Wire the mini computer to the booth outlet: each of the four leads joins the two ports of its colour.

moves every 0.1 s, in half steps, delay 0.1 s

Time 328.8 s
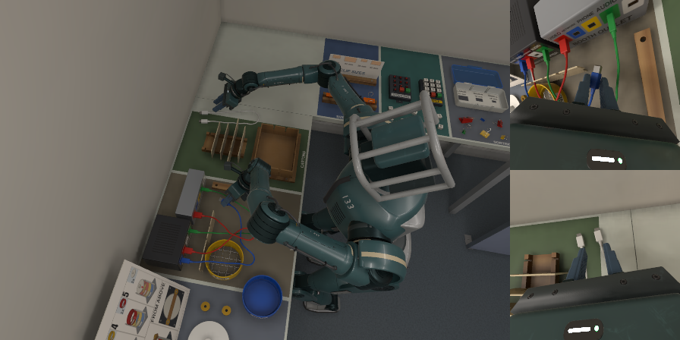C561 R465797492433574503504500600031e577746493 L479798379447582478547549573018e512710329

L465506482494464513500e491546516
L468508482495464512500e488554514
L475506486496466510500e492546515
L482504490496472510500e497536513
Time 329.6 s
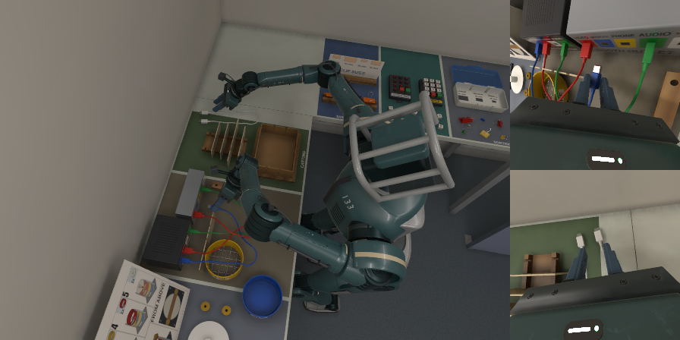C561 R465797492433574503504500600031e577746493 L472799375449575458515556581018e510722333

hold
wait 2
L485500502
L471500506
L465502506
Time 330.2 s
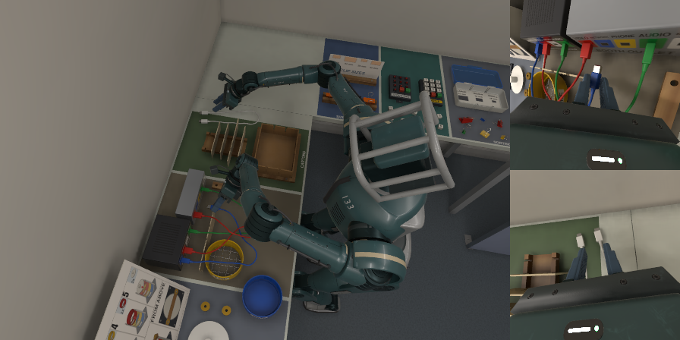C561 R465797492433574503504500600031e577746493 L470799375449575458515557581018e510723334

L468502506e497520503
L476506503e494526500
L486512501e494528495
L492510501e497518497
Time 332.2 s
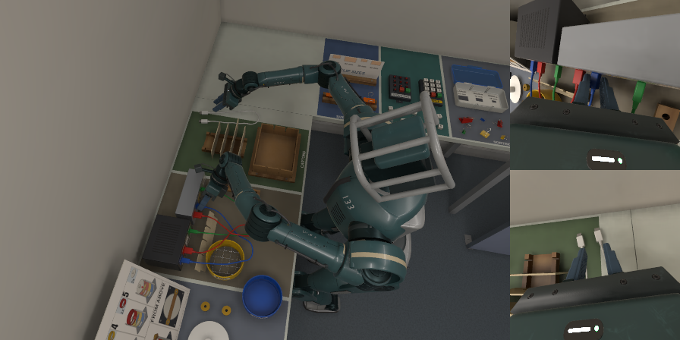C561 R465797492433574503504500600031e577746493 L459801378450575457515557581018e510731336

hold
hold
L502498501500500500510
L503498500500500500506
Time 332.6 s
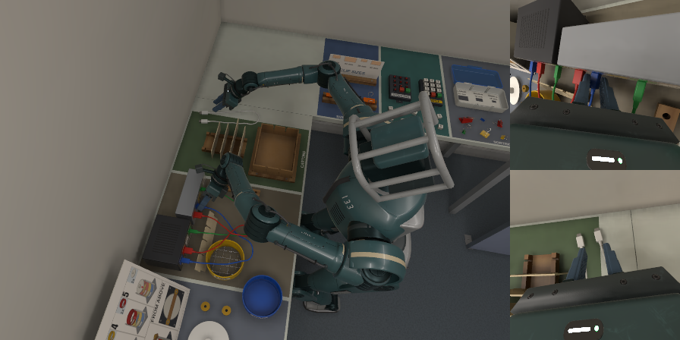C561 R465797492433574503504500600031e577746493 L459801378449575458516556581018e510731336

hold
hold
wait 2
L503492503
L509484508500502500500
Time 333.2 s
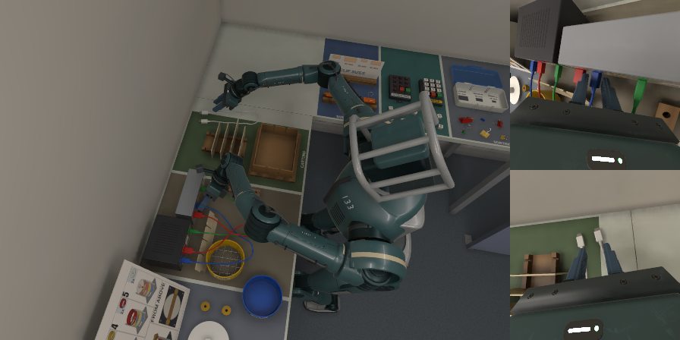C561 R465797492433574503504500600031e577746493 L459801377449575458515556581024e510730335

L514474515501510496500
L518468516502520491500
L516464506505528488500
L515468495508532485500
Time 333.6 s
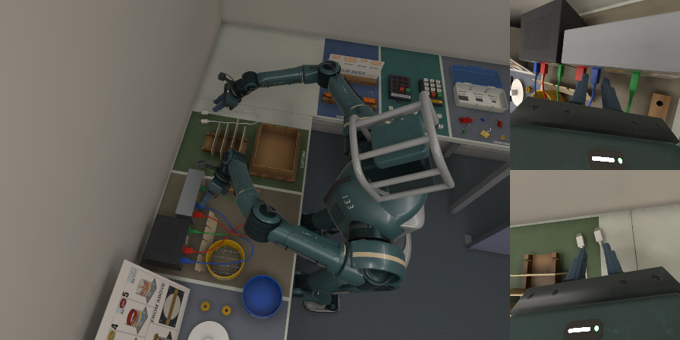C561 R465797492433574503504500600031e577746493 L462795380448577464526555580024e509724331

L512474481508534485500
L510478471508534485500
L506482466508534485500
L505486464508536485500
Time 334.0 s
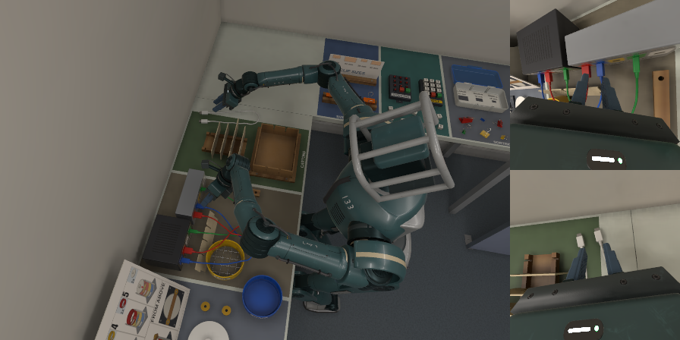C561 R465797492433574503504500600031e577746493 L464790377449583479547548575024e507719320

L503490463508536485500
L503492463508534485500
L500496460508534485500
L498498460506536484500
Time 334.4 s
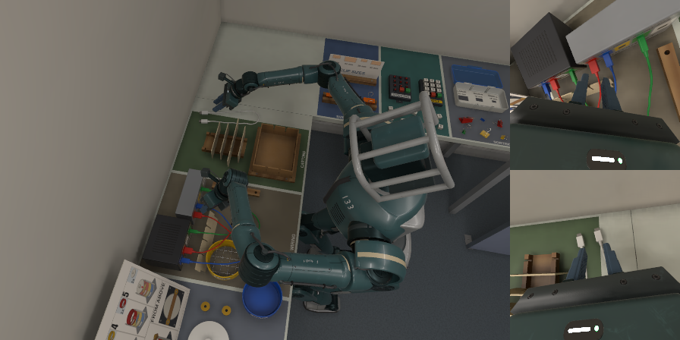C561 R465797492433574503504500600031e577746493 L465788368456590498571537560024e507717297

L496500459506536484500
L498502460505534486500
L498504460506534487500
L496504462508536485500
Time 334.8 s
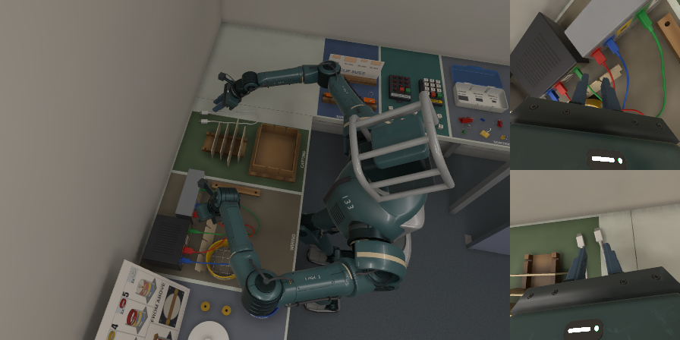C561 R465797492433574503504500600031e577746493 L465788360466593512587526542024e509720283

L496504459508536485500
L496506459506536484500
L496510459508534485500
L496514462508534485500
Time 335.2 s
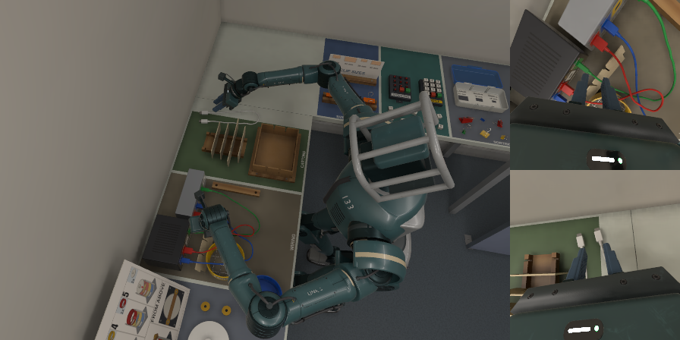C561 R465797492433574503504500600031e577746493 L464788353479595523596516522024e511723275

L498516463506536487500
L498516466506536487500e503520487
L500514473506536487500
L503510481506534487500
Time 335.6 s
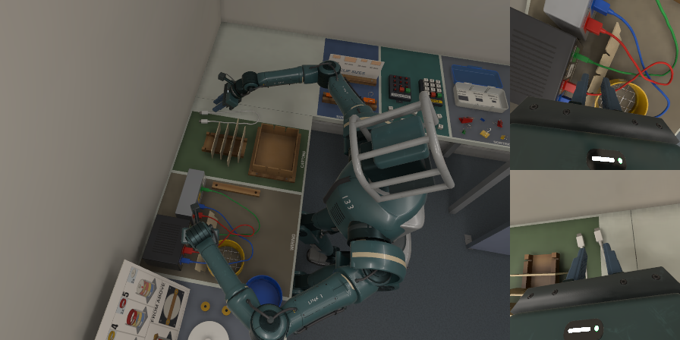C561 R465797492433574503504500600031e577746493 L463792344498595532600504495024e512730270

L504506493505522491500
hold
L500500500
hold
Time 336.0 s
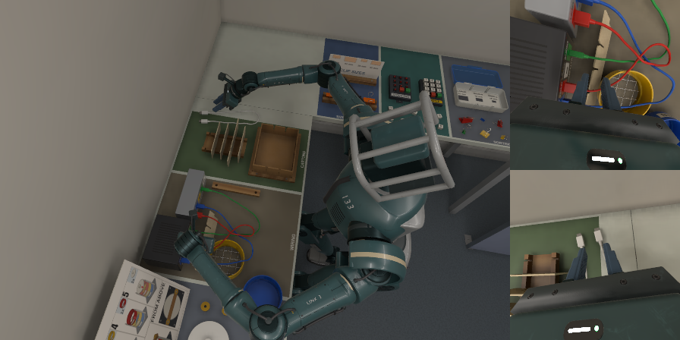C561 R465797492433574503504500600031e577746493 L464793343507594534598499482024e512732271

hold
L500526506498500499500
L502548513
L504552514
L502536513
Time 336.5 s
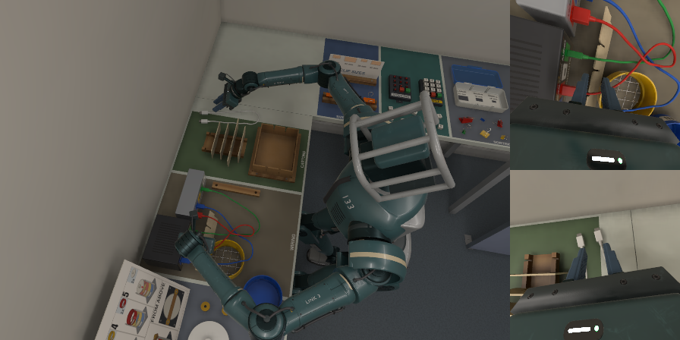C561 R465797492433574503504500600031e577746493 L464799344508594534598499482024e511735273

L501524508499500502500
L500514506
L500506503
hold
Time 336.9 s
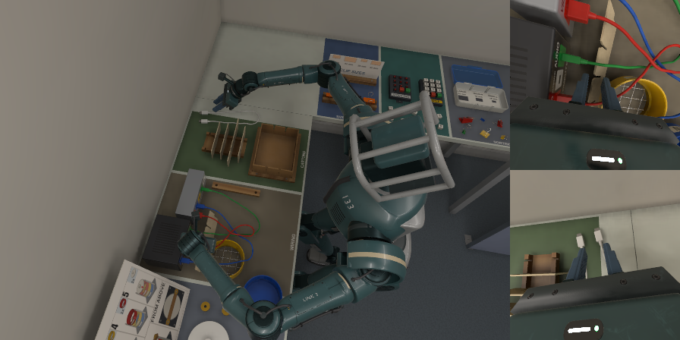C561 R465797492433574503504500600031e577746493 L464803346507594533598499482024e510736274

hold
hold
L501496498500500500476
L501494498
L503492500
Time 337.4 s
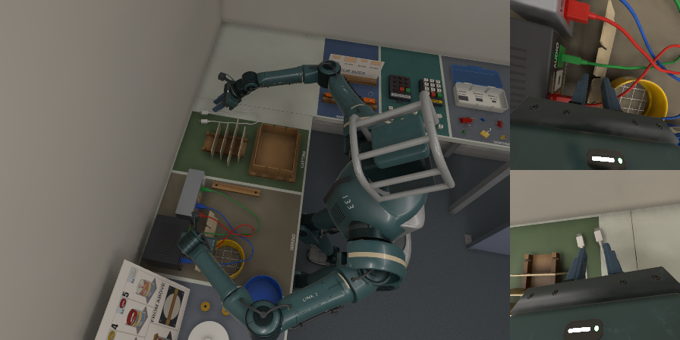C561 R465797492433574503504500600031e577746493 L464803346507594533598499482023e510736274

L504492498
L504498498
L498502499
hold
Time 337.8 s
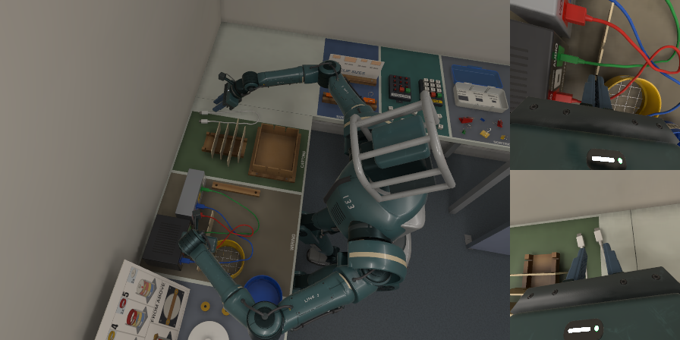C561 R465797492433574503504500600031e577746493 L465801346507594533598499482002e511735273

hold
L500506500
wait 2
R482520511500496500500 L500504500
R466540521500492500500 L500502500
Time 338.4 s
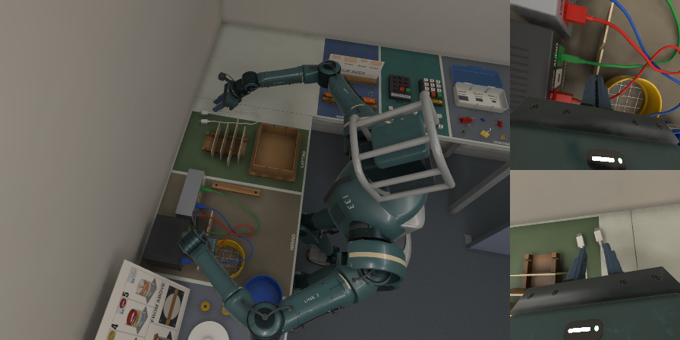C561 R465797492433574503504500600031e576746492 L465801346507594533598499482002e511735273

R451554516500490500500
R449554506500492500500
R460548500
R473536500
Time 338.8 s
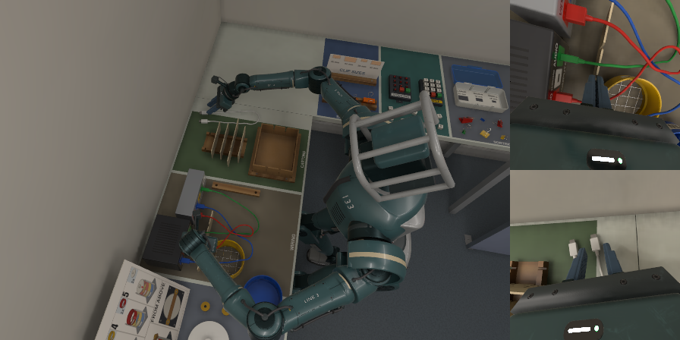C561 R455808495433574498498500600031e565752487 L465801346507594533598499482002e511735273

R486518501
hold
hold
R498502499500500500500
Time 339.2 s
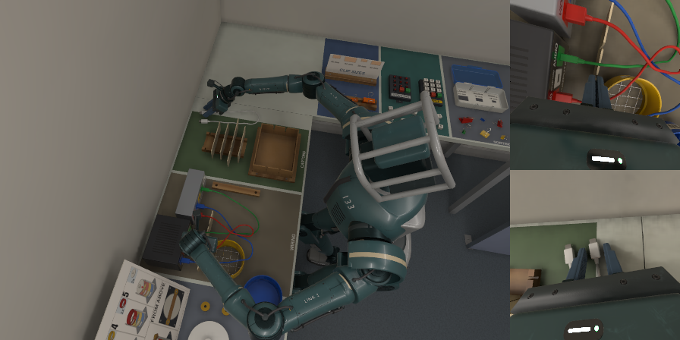C561 R453810495432574498498500600031e563753486 L465801346507594533598499482002e511735273

R498498499500500500469
hold
R498496499 L500500500
hold
hold
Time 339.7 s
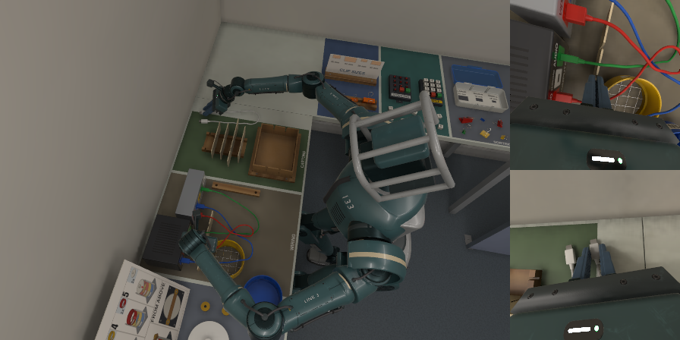C561 R453810495432574498497500600016e563753486 L465801346507594533598499482002e511735273

hold
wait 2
R502474501
R505446504
R512420511
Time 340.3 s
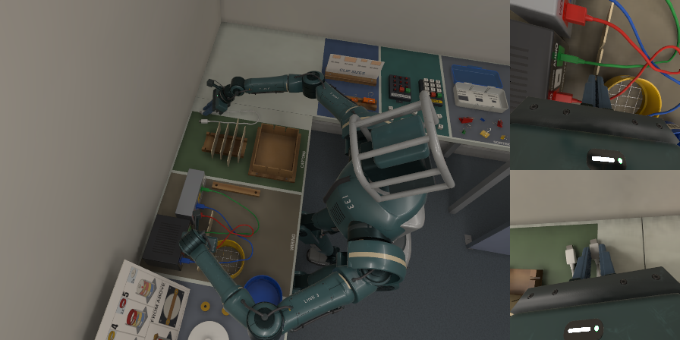C561 R453806495432574498498500600016e564751487 L465801346507594533598499482002e511735273

R519410512
R522398514
R522392514
R525390514500502503500
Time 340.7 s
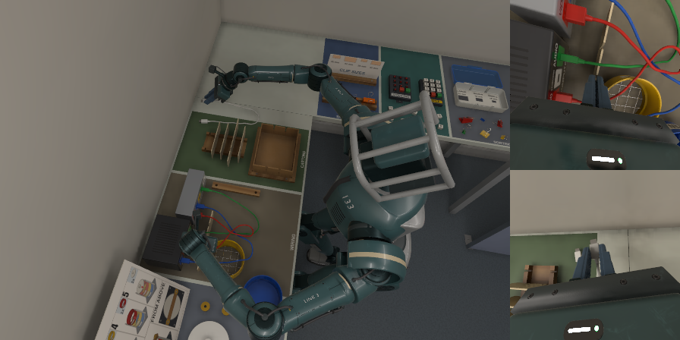C561 R456790497432574498498500600016e568746490 L465801346507594533598499482002e511735273

R529388512499504507500
R532388512501504508500
R532388509501504508500
R530388508499504507500
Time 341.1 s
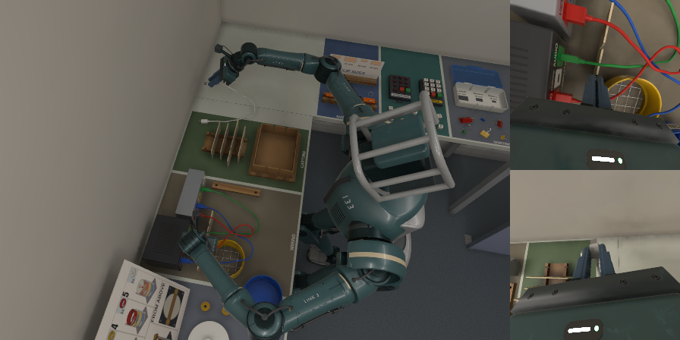C561 R463764500429570500500499600016e577738493 L465801346507594533598499482002e511735273

R530386508498504509500e523468504
R530388508501504508500
R530388508501504508500
R529388504501504508500
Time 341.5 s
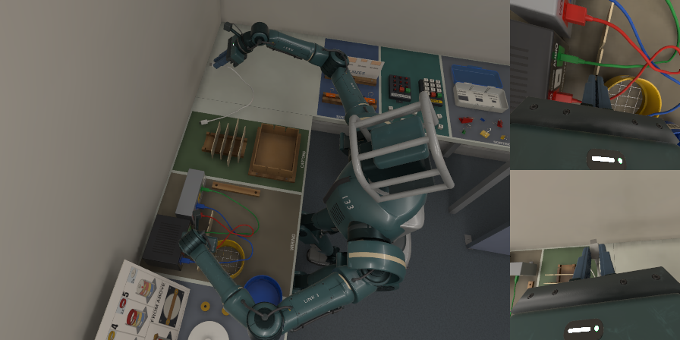C561 R470740502425566503503500600016e580732494 L465801346507594533598499482002e511736273

R530388500501506508500
R528388495501506508500
R527386494501504508500
R527386494501504508500
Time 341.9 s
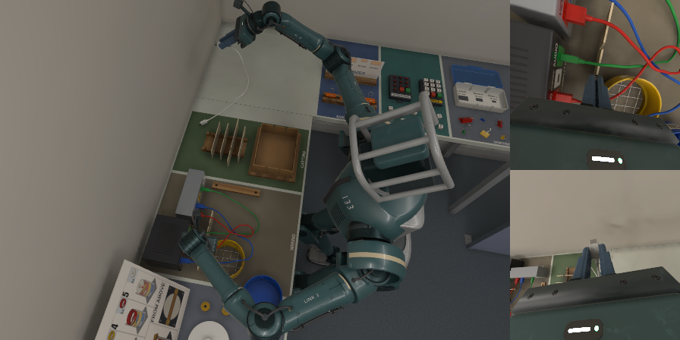C561 R476717502421561506507500600016e579727493 L465801346507594533598499482002e511736273

R528388495501504508500
R522388496
R517388496
R514390493
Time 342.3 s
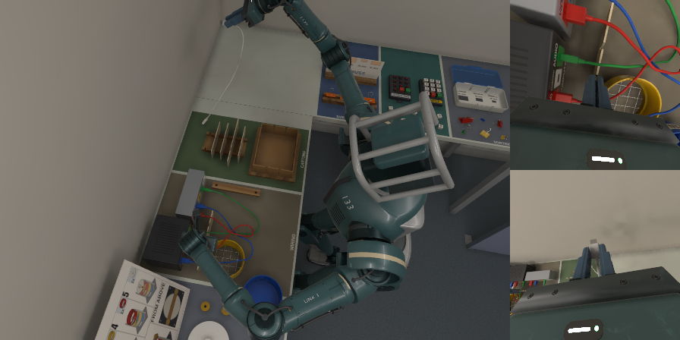C561 R481696501418557507509500600016e576720491 L465801346507594533598499482002e511736273

R514390491e470420458
R510394485
R506402478
R505424470
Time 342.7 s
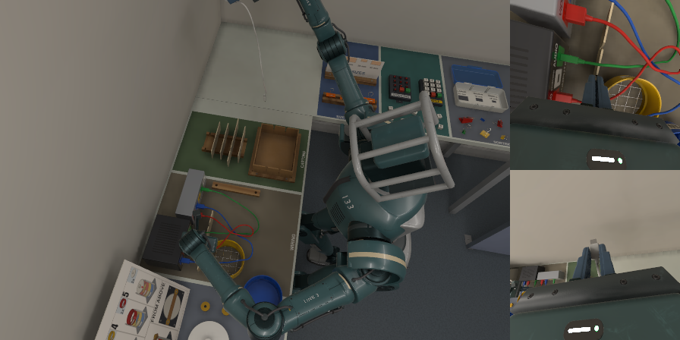C561 R483673499419558507509500600016e569704482 L465801346507594533598499482002e511735273

R505444464
R507464458
R508480448
R509492439500498500500
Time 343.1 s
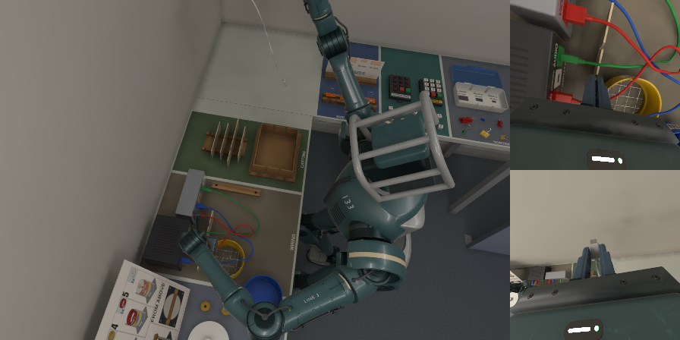C561 R485660492419558508509500600016e566693474 L465801346507594533598499482002e511735273

R510500431498496499500
R512500423500494500500
R515500417500492500500
R517500408500492500500
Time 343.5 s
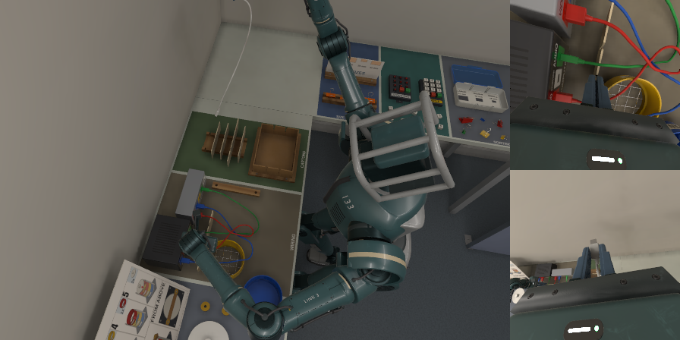C561 R487659478418557506507499600016e566695475 L465801346507594533598499482002e511735273

R517500403498494499500
R517500393498494499500
R519500391500494500500
R519500391500492500500
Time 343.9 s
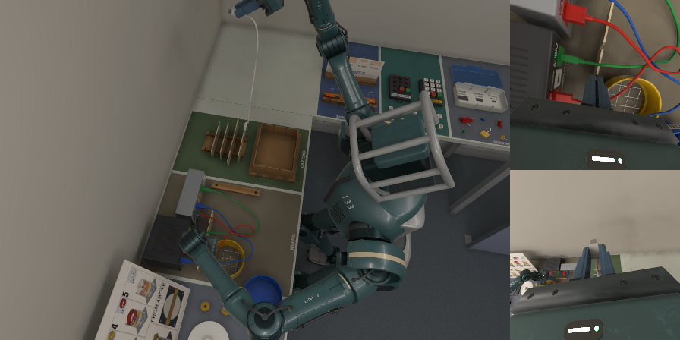C561 R490659458418557502503500600016e565695474 L465801346507594533598499482002e511735273

R519500391
R517500390500494497500
R518500388500492494500e493466462
R520500390499492492500e502458459
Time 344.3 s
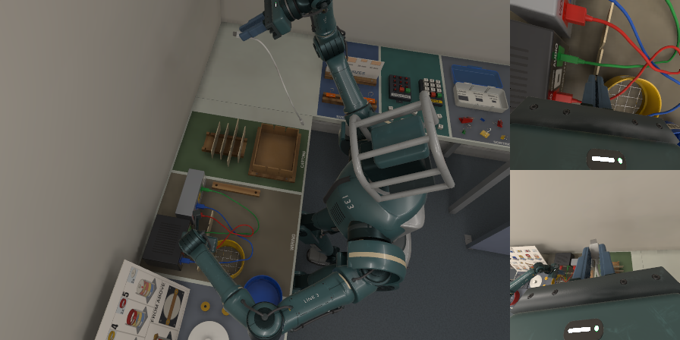C561 R494660435418558499498500600016e562691469 L465801346507594533598499482002e511735273

R521500391501494493500e498460453
R519500394500494494500e501460450
R518502398500494494500e500462449
R518504407501496493500e495468448
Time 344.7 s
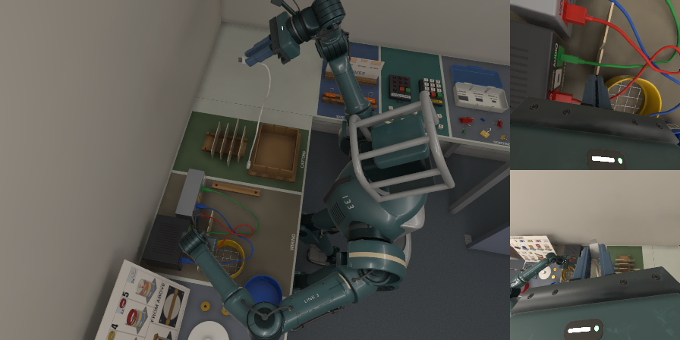C561 R498660412422562495494500600016e562683460 L465801346507594533598499482002e511735273

R516510413501498493500
R513514421499500492500
R512514428499500492500
R513520437
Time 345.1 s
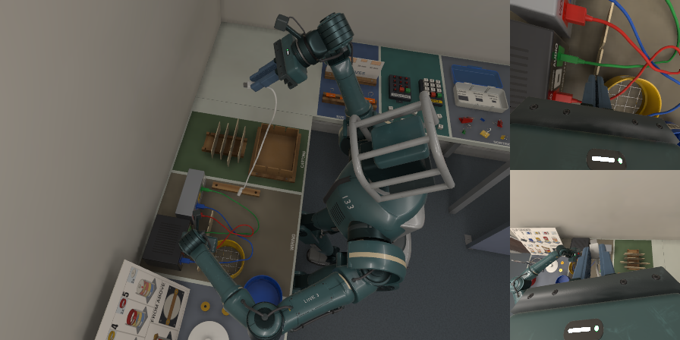C561 R502662392426567494492500600016e559676446 L465801346507594533598499482002e511735273

R512528444500498494500e500490473
R510532453501498493500e506488481
R509532460501500493500e505490483
R507532468501500493500
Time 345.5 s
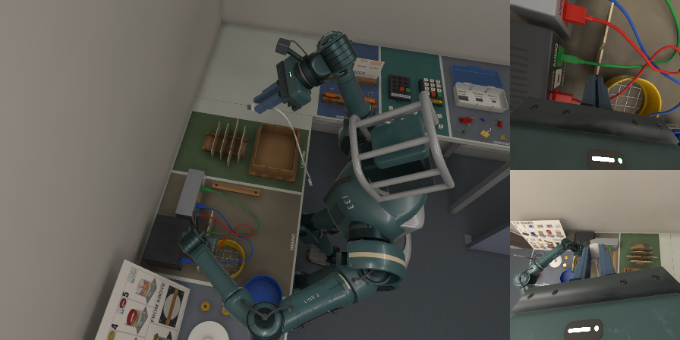C561 R504667382428569494491500600016e559675443 L465801346507594533598499482002e511735273

R506534476501500493500
R505532483499500492500
R504530490501500493500
R501518496
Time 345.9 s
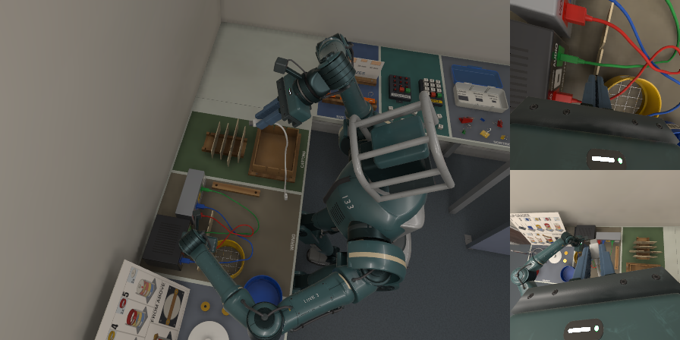C561 R505675376432574495492500600016e558675440 L465801346507594533598499482002e511735273

hold
R500500500
hold
hold
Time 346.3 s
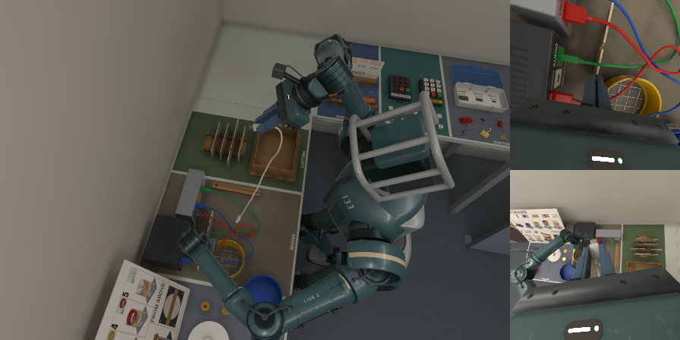C561 R505676376433574495492499600016e557675441 L465801346507594533598499482002e511735273

R507520501500500494500
R513544501501500487500
R521562503500500482500e494512519
R533570502500500479500e506504524
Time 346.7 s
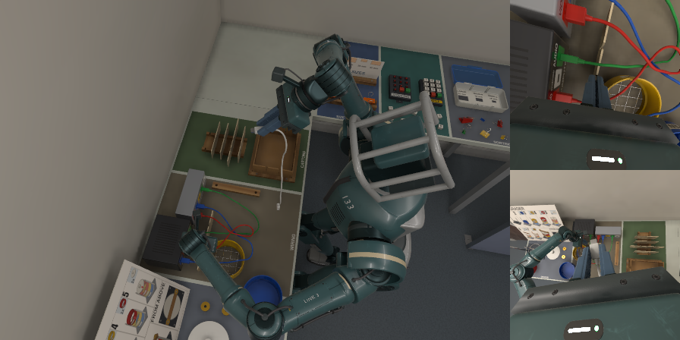C561 R507682376437578495492500600016e556677443 L465801346507594533598499482002e511735273

R547580504501500477500e507506528
R558588506503500476500
R560594508503500476500
R557596508503500476500
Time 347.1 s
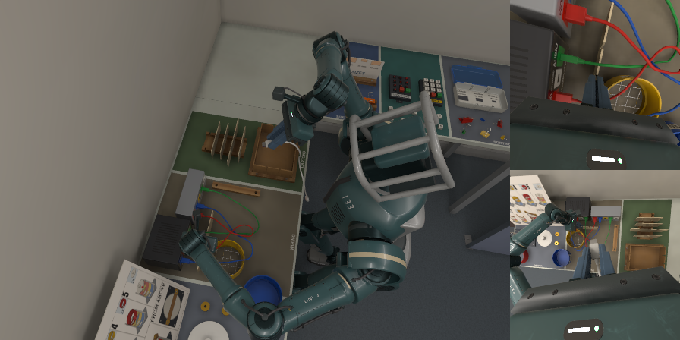C561 R517699377451587496492500600016e556679449 L465801346507594533598499482002e511735273

R552598508501500477500
R547600510502500480500
R540602512500500484500
R533602513501500490500e490526526
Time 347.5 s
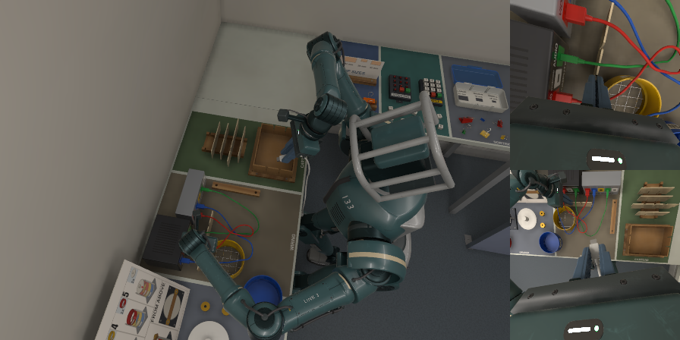C561 R527717378462593497492500600016e554684453 L465801346507594533598499482002e511735273

R522602517e492528527
R511602521e481542528
R497604524
R486602528499500502500
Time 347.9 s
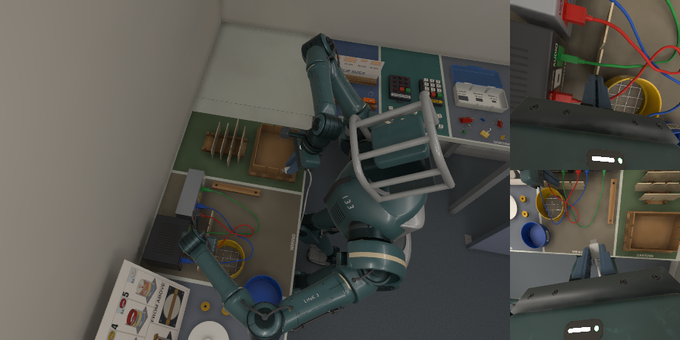C561 R532739382466594497492500600016e551691459 L465801346507594533598499482002e511735273

R472598529500504506500
R458592530501510508500
R438582528501514514500
R425572527498514520500
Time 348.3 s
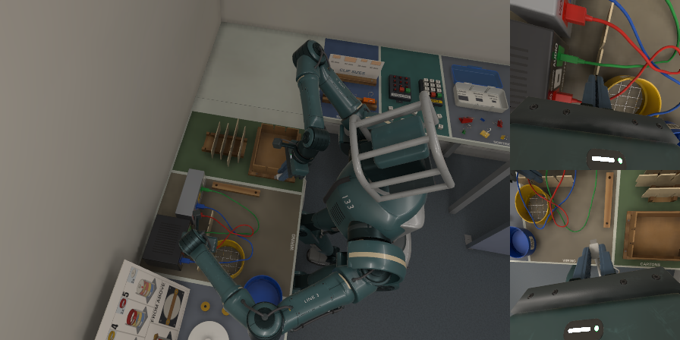C561 R526759388463593498495500600016e547701464 L465801346507594533598499482002e511735273

R415566527499512523500
R412562527501512523500e482538503
R410560527503512521500e481536497
R409558524503512521500e478538494
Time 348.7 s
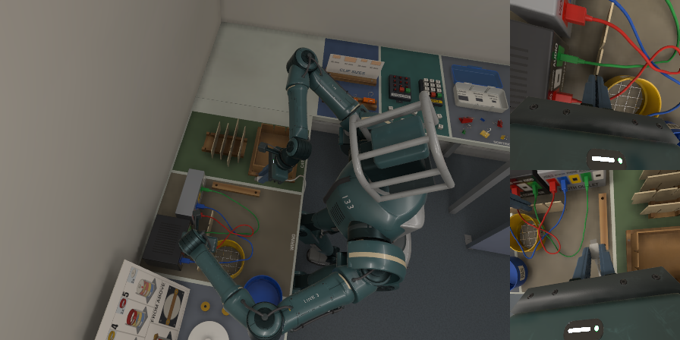C561 R508776394449586502505500600016e542712466 L465801346507594533598499482002e511735273

R408558523501512520500e477544493
R406554521501512520500e477542490
R406550521503510518500e478538486
R409546518504510517500e478536486
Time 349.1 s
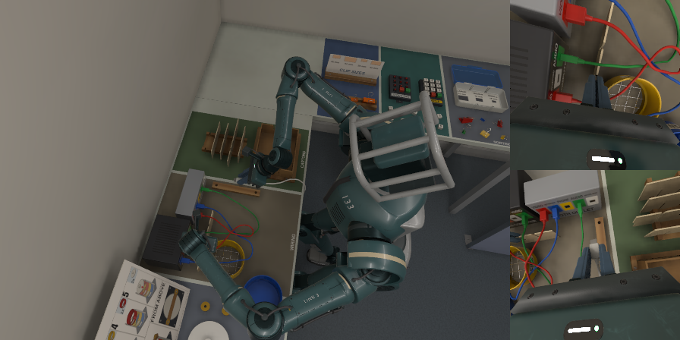C561 R489788399439579508513500599016e537721463 L465801346507594533598499482002e511735273

R419542514502506513500e479536481
R431538511e485530487
R445532511e489522488
R461528508e491520489
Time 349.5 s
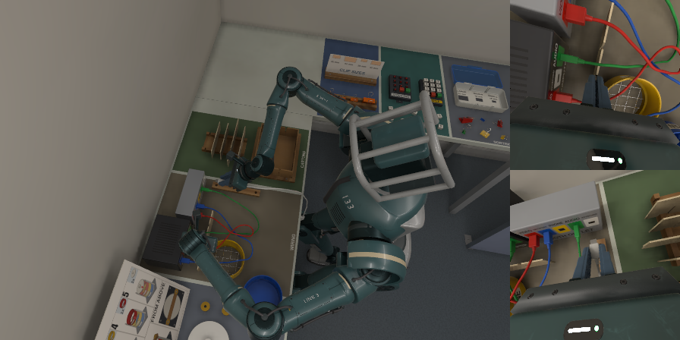C561 R474797401434575511517500599016e534727460 L465801346507594533598499482002e511735273

R478516504e494512492
R492506501
hold
hold
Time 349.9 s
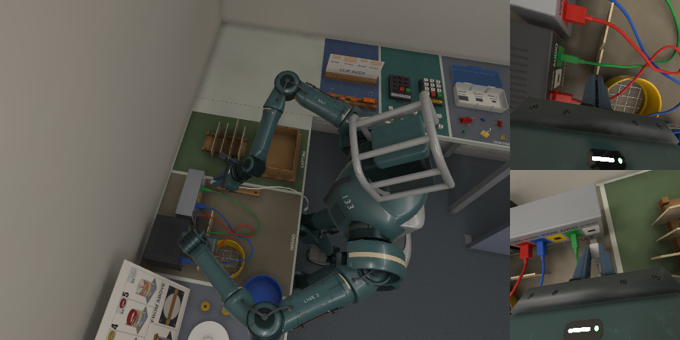C561 R470800402434574511517500599016e533729460 L465801346507594533598499482002e511735273

hold
hold
hold
hold
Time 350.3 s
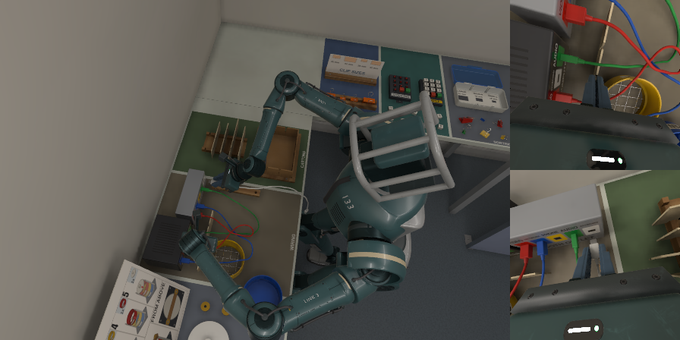C561 R470800402434574511517500599016e533729460 L465801346507594533598499482002e511735273

hold
hold
hold
hold
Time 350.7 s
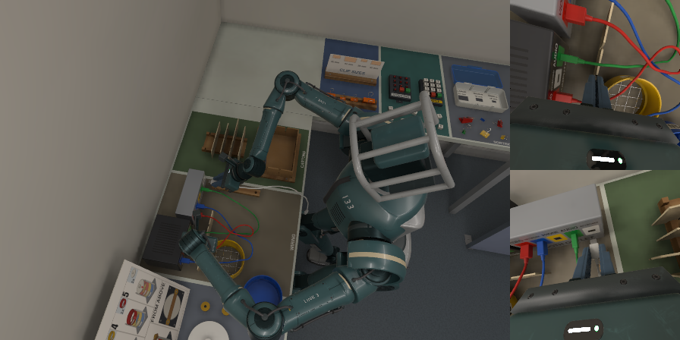C561 R470800402434574511517500599016e533729460 L465801346507594533598499482002e511735273

hold
hold
hold
hold
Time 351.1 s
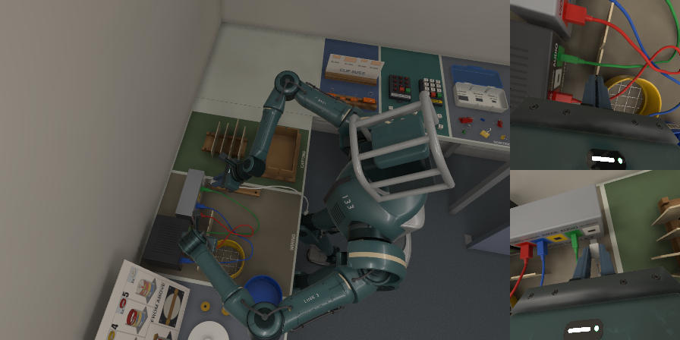C561 R470800402434574511517500599016e533729460 L465801346507594533598499482002e511735273

hold
hold
R501478498
R504456498
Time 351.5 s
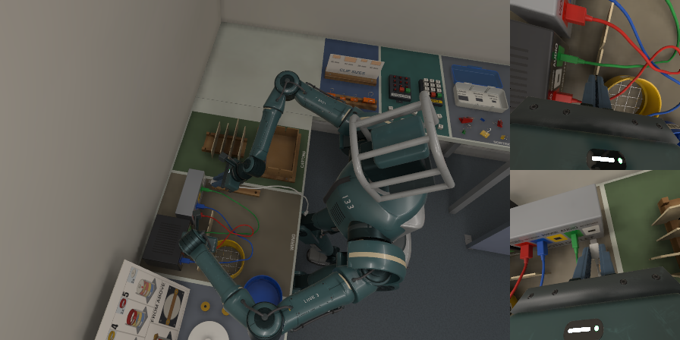C561 R470798402434574511517500599016e533728460 L465801346507594533598499482002e511735273

R507432498
R508420497e516450509
R506404487500498500500e516442500
R504396474500494500500e514442493
